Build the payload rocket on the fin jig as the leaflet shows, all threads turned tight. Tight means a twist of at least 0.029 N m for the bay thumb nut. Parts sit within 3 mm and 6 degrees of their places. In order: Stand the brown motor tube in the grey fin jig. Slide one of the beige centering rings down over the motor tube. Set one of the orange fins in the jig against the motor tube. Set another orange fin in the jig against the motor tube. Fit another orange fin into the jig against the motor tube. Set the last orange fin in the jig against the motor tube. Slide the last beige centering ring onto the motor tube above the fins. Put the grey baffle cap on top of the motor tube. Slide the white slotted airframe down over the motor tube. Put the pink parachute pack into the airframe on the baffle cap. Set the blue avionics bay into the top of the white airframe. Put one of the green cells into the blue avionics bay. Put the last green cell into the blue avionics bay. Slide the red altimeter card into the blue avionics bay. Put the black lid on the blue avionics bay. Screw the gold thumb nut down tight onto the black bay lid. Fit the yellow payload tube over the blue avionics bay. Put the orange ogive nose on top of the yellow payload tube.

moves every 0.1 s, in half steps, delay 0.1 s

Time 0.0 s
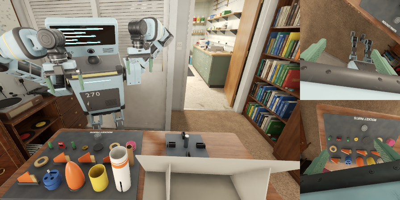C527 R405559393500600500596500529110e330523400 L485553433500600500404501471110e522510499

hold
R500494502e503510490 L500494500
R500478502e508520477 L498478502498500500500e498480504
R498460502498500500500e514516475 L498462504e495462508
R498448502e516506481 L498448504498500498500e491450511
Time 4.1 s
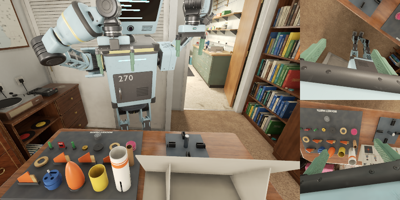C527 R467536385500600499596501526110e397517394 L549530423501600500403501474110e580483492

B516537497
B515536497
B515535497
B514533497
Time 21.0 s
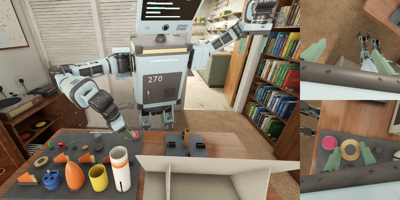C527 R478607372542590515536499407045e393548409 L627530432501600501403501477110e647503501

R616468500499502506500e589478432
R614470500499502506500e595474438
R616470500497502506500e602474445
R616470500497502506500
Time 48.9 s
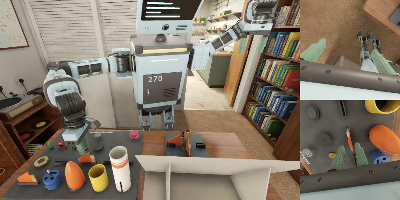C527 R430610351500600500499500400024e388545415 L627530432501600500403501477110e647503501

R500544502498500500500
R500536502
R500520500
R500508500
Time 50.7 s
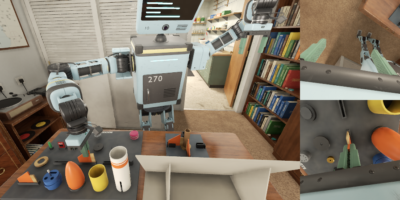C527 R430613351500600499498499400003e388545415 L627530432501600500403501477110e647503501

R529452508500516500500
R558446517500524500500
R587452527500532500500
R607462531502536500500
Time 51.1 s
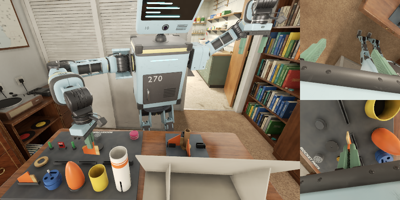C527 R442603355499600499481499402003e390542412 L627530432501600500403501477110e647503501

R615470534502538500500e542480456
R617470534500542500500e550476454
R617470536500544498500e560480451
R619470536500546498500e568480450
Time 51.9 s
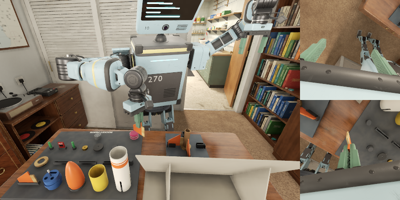C527 R492590370499600500425499434003e418533392 L627530432501600501403501477110e647503501

R617470534500550498500
R617470536500548498500
R617474536500546500500
R617480534500544500500
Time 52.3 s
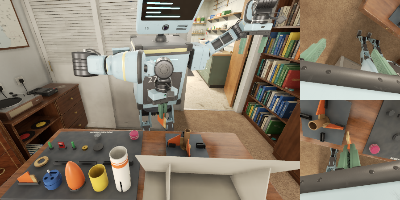C527 R517584378499600500407499464003e441528386 L627530432501600500403501477110e647503501

R611500533500544500500
R599522530500544498500e594498500
R570550522500542498500
R541572513500536498500
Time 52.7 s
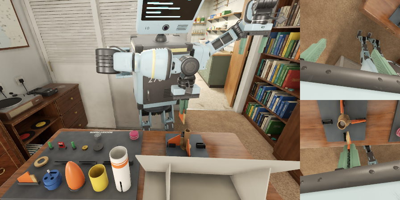C527 R538588384500600500400500496003e461527386 L627530432501600501403501477110e647503501

R519588506500522498500
R506586501
R500566500
R498544500
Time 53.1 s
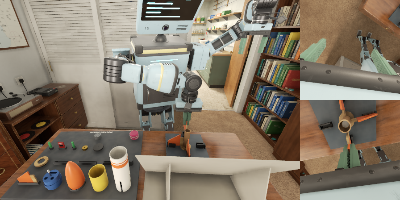C527 R540605385500600500400500506003e464536385 L627530432501600501403501477110e647503501

R500520500
R500506500
hold
hold
R497506492502502500500
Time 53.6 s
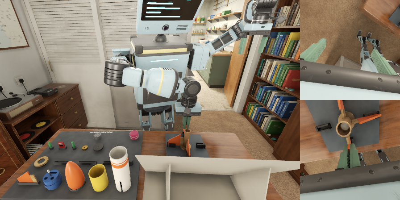C527 R540608385500600500400500505003e464538385 L627530432501600500403501477110e647503501

R497512486
R499514490502502500500
R500512496
R500512500
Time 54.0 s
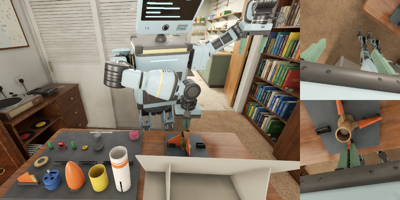C527 R540610383501600501400501507003e464540385 L627530432501600501403501477110e647503501

R500514500
R500514502
R500512502
R500512502
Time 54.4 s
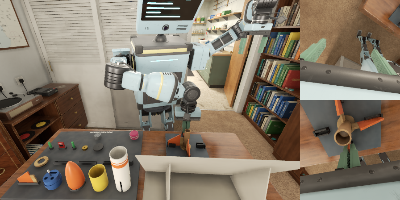C527 R540613383501600501400501507003e464541384 L627530432501600500403501477110e647503501

R500510502
R500506500
R500504500
hold
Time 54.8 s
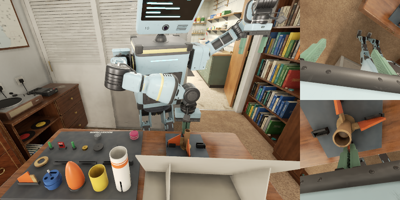C527 R540614383501600500400501507003e465542385 L627530432501600500403501477110e647503501

hold
R500504500500500500515
hold
hold
hold
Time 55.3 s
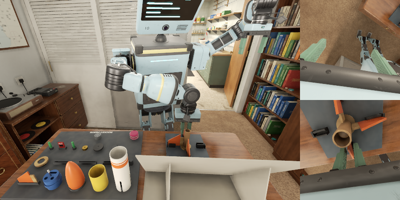C527 R540615383500600500400500507018e465542384 L627530432501600501403501477110e647503501

hold
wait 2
R500484500
R500462500
R500438500500502500500
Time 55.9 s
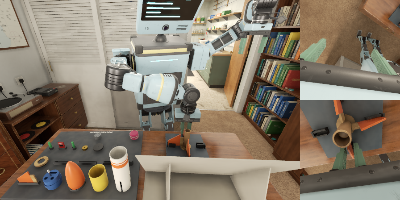C527 R540614383501600500400500507018e465541384 L627530432501600500403501477110e647503501

R496426498500504500506
R475432492500510500500
R450448482502516502500
R419472471502520502500e424476500
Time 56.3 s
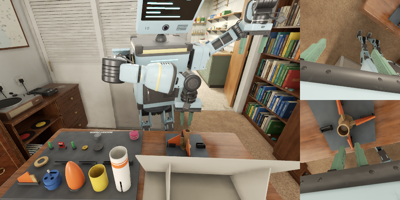C527 R536598382501600500401501512024e458533385 L627530432501600500403501477110e647503501

R397490465500524500500
R382500460500528500500
R378504458500530500500
R378504460500530500500
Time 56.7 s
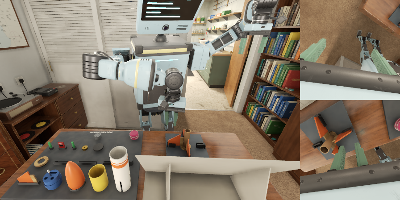C527 R517596375501600501404500528024e441531386 L627530432501600500403501477110e647503501

R378504460500532502500
R378504458500534502500e407502536
R380504458500536502500e411500542
R378504458500536502500
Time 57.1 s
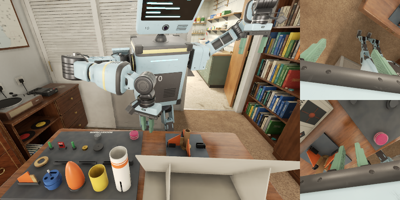C527 R488597365501600500415501553024e414532394 L627530432501600500403501477110e647503501

R378506458500536502500
R378506458500536500500
R378504460500538500500
R378504458500538502500
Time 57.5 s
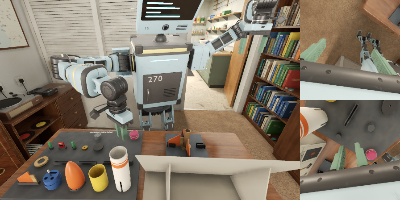C527 R461598356501600500433500574024e398536404 L627530432501600500403501477110e647503501

R380504458498536502500e459504538
R378504458498536502500
R380502458500536502500
R378504458500534500500
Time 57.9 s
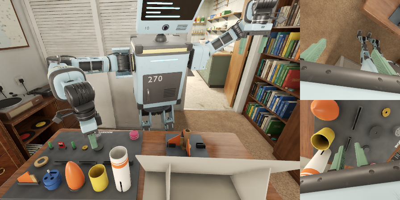C527 R435599347500600500456500590024e391537411 L627530432501600500403501477110e647503501

R378504460500532500500
R378504460500532502500
R380504458498530502500
R382504458498528502500e513500485
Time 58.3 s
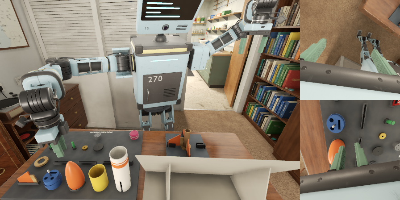C527 R409599339501600501479500598024e389540413 L627530432501600500403501477110e647503501

R388506461500524502500e524500474
R407514466498520502500
R430528474498518502500
R462532483500512502500
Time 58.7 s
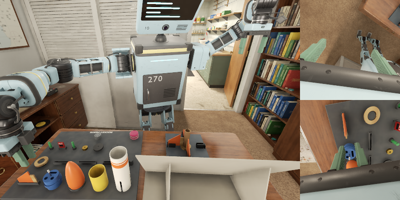C527 R386602331500600500496500600024e395541407 L627530432501600500403501477110e647503501

R487532493500506500500
R498520498
hold
hold
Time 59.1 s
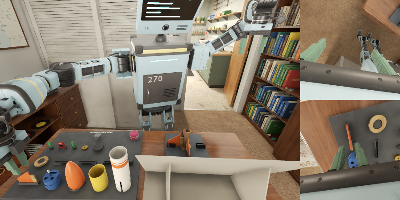C527 R383607330500600500501500600024e396544405 L627530432501600500403501477110e647503501

hold
R502514500
R502526500
R504538500
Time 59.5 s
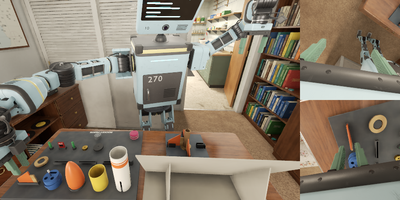C527 R383609330500600500501500600024e397545405 L627530432501600500403501477110e647503501

R504542500
R502534500
R500522500
hold
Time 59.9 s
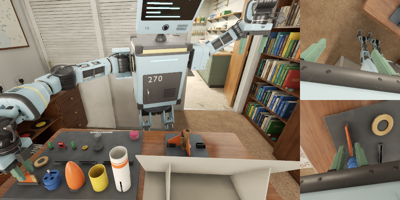C527 R384616330500600500501500600024e397547404 L627530432501600501403501477110e647503501

hold
hold
R500500500500500500476
hold
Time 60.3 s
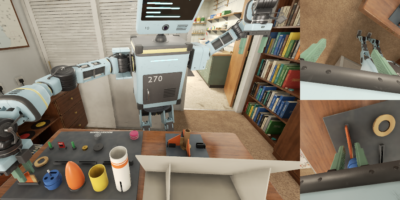C527 R384617330500600500501500600019e398548404 L627530432501600500403501477110e647503501

hold
hold
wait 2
R500496500
R500492500
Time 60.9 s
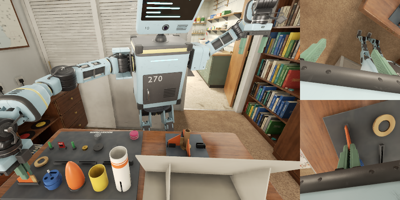C527 R384617330500600500501500600003e398548404 L627530432501600500403501477110e647503501

R500486500
R500482500498498500500
R500472500498496500500
R502460500500492500500
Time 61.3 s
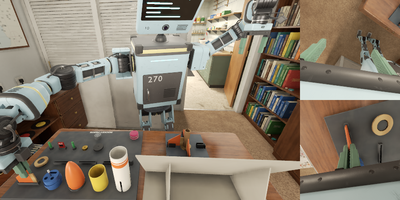C527 R384615330500600500500500600003e397547405 L627530432501600500403501477110e647503501

R510436503502482500500
R525416506500470500500
R549406510500456500500
R572410518502446500500
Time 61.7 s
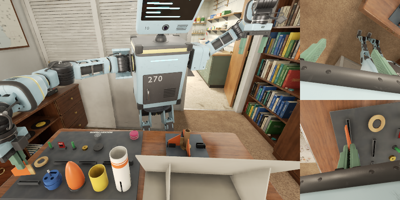C527 R387599331500600499483501599003e393539409 L627530432501600500403501477110e647503501

R596426524502444500500e489466515
R609448527500444500500e491476513
R619468528500444498500e498484504
R623482530502446498500e507490493
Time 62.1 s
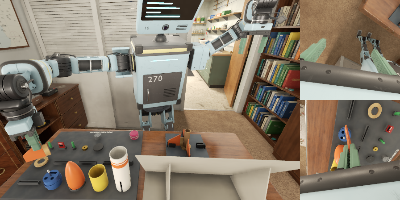C527 R408585336499600499444500583003e391534411 L627530432501600501403501477110e647503501

R625486530502444498500e515488487
R627488529502442500500e522488480
R625488530500442500500e528486476
R625488530500442498500e534488471
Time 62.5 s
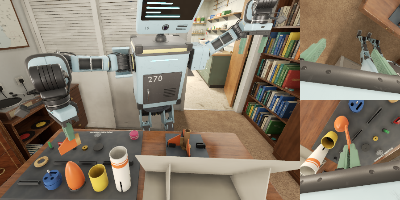C527 R435582342499600500415500552003e396531407 L627530432501600501403501477110e647503501

R625484530500440498500e543484466
R625488532502440500500e553482461
R625488532502438500500
R625488530500438500500
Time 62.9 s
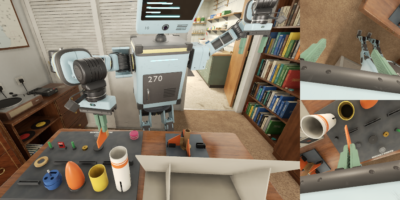C527 R462579349500600500400500510003e407528400 L627530432501600501403501477110e647503501

R623486530500440498500
R623486530500440498500
R623488530500440500500e586484467
R623486530500442500500e592482470
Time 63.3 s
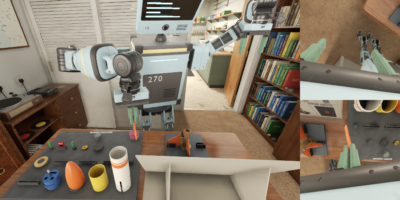C527 R485576355500600500405500470003e419526393 L627530432501600500403501477110e647503501

R625486530500442498500e596486476
R623488530500444498500
R623484530500446498500
R623494532500448500500
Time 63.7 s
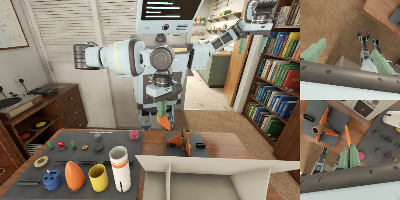C527 R515573362500600500430500429003e446522387 L627529432501600500403501477110e647502501

R623500530500448500500
R621512530500446500500
R604538525500446498500
R584564521500448498500
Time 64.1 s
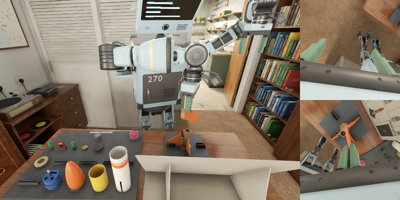C527 R541574369499600500463500407003e469526388 L627530432501600501403501477110e647502501

R555594513500454498500
R529612506498464498500
R508610501498480498500
R500594500
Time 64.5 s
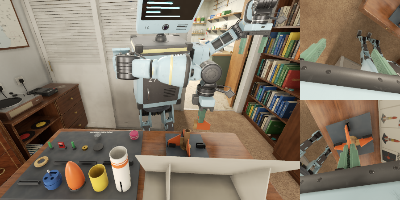C527 R552595371500600500493500400003e477538388 L627530432501600501403501477110e647502501

R498570500500500500500
R500546500
R500520500
R500506500
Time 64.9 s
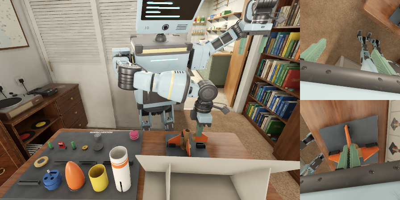C527 R552608371500600500494500400003e477544388 L627530432501600500403501477110e647502501

hold
hold
R490504503e488494495
R480508506e477494492
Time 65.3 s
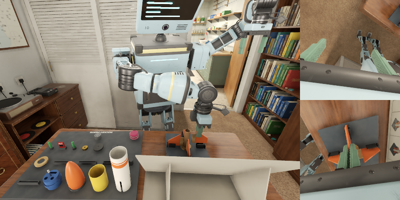C527 R551609371500600500494500400003e476543387 L627530432501600500403501477110e647502501

R484510503
R494510501
R500514502
R500516500
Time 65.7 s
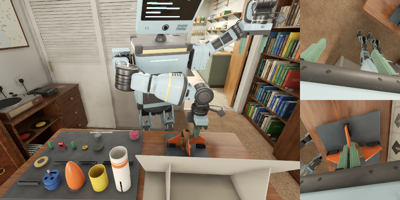C527 R549611372500600500494500400003e474544386 L627530432501600500403501477110e647503501

R502514500
R502512500
R502510500
R500510500
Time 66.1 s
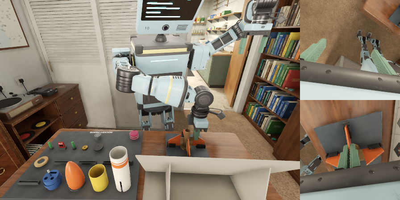C527 R549614372500600500494500400003e475545387 L627530432501600500403501477110e647503501

R500508500
R500506500500500498500
hold
hold
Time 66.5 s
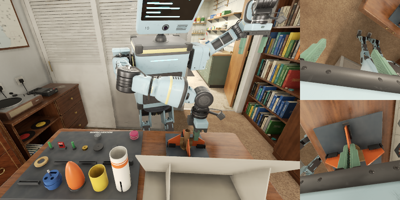C527 R549614372500600499494499400003e475546387 L627530432501600500403501477110e647503501

R500506500500500500515
hold
hold
hold
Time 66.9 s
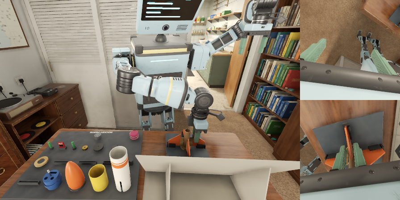C527 R549615372500600499494499400018e475546387 L627530432501600501403501477110e647503501

hold
hold
hold
R500484500
R500464500
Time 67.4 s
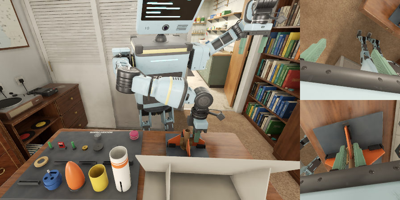C527 R549615372500600499494499400018e475545387 L627530432501600500403501477110e647503501

R500440500500502500500
R494428499500502500540
R476430496500502500540
R451448494500504500540
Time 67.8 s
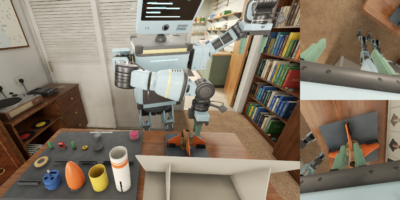C527 R548601372501600499493499400029e471538386 L627530432501600500403501477110e647503501

R419472491502504500532
R393492487502504500500
R380506486500506500500
R378512486500506500500e386496506
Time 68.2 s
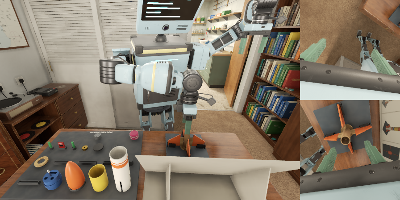C527 R533596370501600500490500400068e457535384 L627530432500600500403501477110e647503501

R379514488500506502500
R376512486500508502500
R376514486502508502500
R376514486502508500500
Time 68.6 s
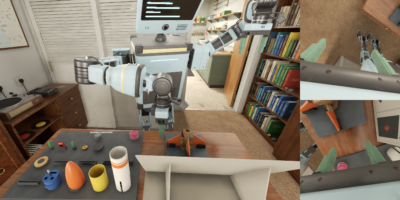C527 R503599367501600499484499401068e426536389 L627530432500600500403501477110e647503501

R376514486500506500500
R376514486500506502500e406506548
R376512486500508502500e412504554
R378512486500508502500e419508557
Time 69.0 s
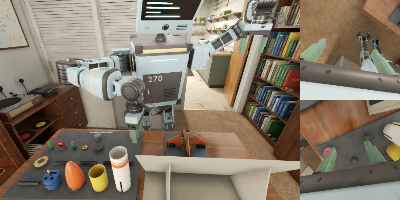C527 R477602364500600499480500402068e405538399 L627530432501600500403501477110e647502501

R376514486500508502500e425512559
R376514486500508500500e433512560
R376512486500508500500
R378508484500508500500
